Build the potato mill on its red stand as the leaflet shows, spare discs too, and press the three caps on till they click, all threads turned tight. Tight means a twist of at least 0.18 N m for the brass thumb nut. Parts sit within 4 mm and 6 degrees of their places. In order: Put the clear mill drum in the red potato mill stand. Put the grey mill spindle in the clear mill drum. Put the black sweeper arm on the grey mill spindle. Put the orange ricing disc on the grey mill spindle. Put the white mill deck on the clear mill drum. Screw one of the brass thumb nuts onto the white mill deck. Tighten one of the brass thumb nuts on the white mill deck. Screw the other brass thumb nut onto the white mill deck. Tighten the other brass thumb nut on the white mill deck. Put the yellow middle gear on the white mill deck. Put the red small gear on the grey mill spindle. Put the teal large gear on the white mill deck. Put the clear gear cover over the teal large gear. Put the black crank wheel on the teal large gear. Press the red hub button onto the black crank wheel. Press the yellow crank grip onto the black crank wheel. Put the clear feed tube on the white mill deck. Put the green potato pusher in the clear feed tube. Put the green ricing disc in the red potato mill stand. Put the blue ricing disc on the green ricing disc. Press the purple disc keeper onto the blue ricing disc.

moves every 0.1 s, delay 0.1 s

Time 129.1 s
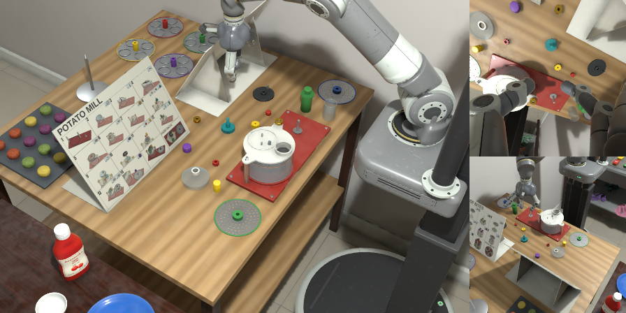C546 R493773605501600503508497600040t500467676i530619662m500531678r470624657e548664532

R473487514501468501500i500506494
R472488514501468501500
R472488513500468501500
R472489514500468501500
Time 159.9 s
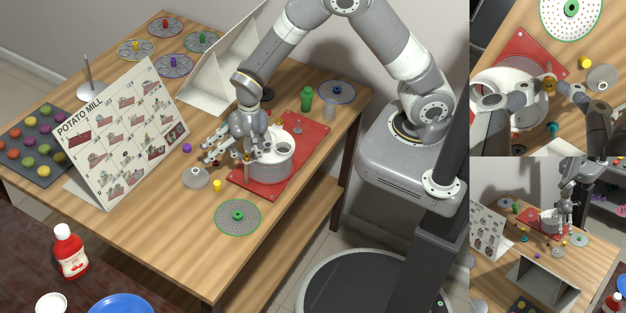C546 R506808546500600499401500511020t500479676i530626656m500523679r470628654e555658519

R498499500500556500500
R498499500500555500500
R498499501500555500500
R498499501501556500500e495510472
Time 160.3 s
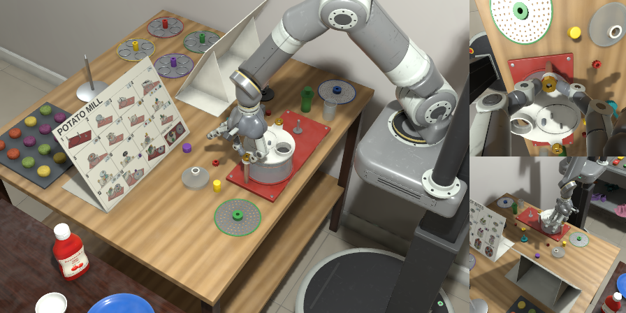C546 R506808546500600499443501582020t500479676i530626656m500523679r470628654e553660510

R498499501501556500500
R499499501500555500500
R499499502500555500500e495514472
R499499502500556500500
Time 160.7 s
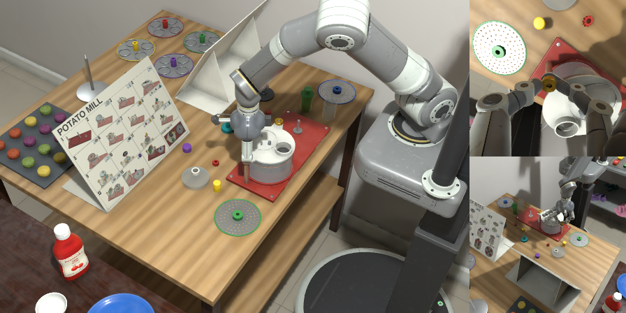C546 R506808546500600499526501597020t500479676i530626656m500523679r470628654e550666497

R500499502501555500500
R500499502501555500500
R501499502500555500500
R501499501500555500500e496524472
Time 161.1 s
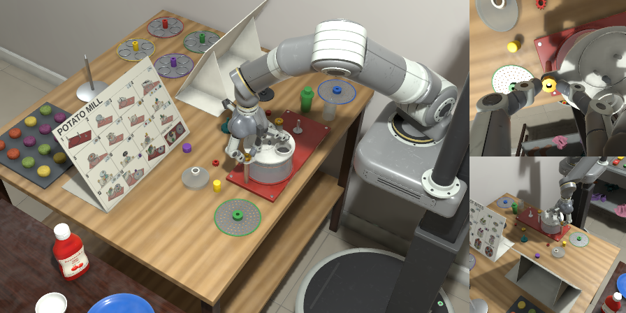C546 R505808546500600500590500543020t500480676i530626656m500523679r470628654e548674485

R501500501500556500500
R502500501500555500500
R502499500500555500500
R502499500500555500500
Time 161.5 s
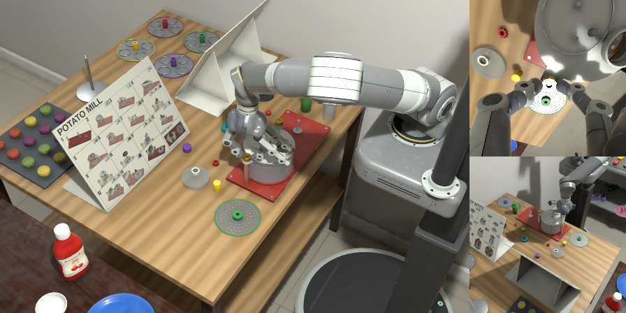C546 R505808547500600500591500459020t500480676i530626656m500523679r470628654e546686474

R502500499500556499500
R501500499500552499500
R501500499500531500500
R501499498500510500500
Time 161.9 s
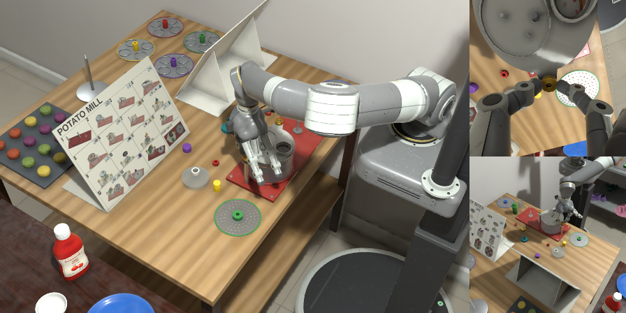C546 R505808547500600500543500410020t500480675i530626656m500523679r470628654e545696467

hold
hold
Rt500499500m500496499
Rt500499500m500499500
Rm500501500
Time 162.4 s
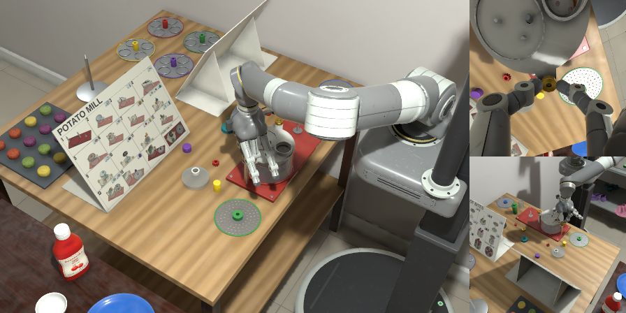C546 R505808547500600500542500409021t500478676i530626656m500523679r470628654e545697466

R500500499499496500500t500500499m500503500
R500500500499477500500t500499499m500504500
R500500500500457500500t500497500m500505500
R501500500500448500500t500492500i500499501m500505500r500498502
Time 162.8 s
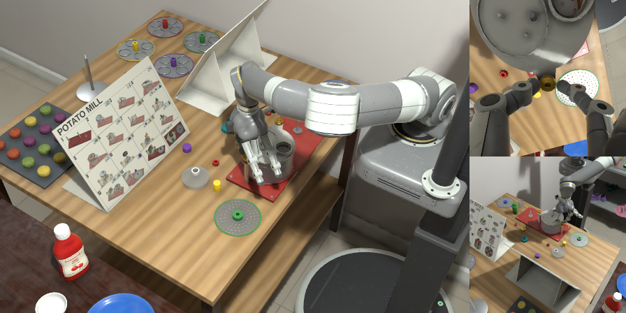C546 R505808546500600500563500422027t500476676i530626656m500526679r470628654e546691470

R501500500500445500500t500491500m500503499e503475519
R500500501500445501500t500493500r500497503
R500499500500445500500t500498500
R500499500500445500500
